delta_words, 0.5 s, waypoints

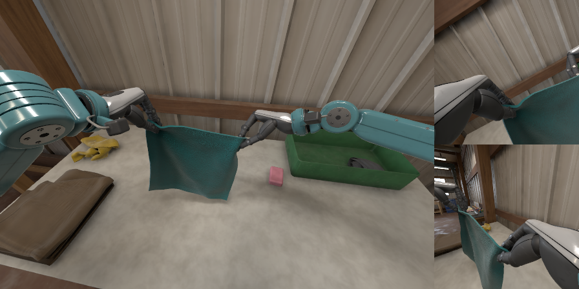R 69 303 350, -69 68 -24, -45 -15 88, 0, tips 15 37 125, 21 51 126, 4 50 124. L -150 236 334, 28 90 34, -5 36 -93, 0, tips 15 -38 126, 21 -50 125, 5 -50 126. Base. Head -5 42. Camera 579, 0 67 74, 100 0 0

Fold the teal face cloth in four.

R right 4 up 18 near 5 tipaway 10 cw 8 tipright 11 open 1t501515495i499490496m500497499 L left 4 down 15 near 8 tipnear 2 cw 2 tipright 1t502483494i499510496m500505498 B500500500
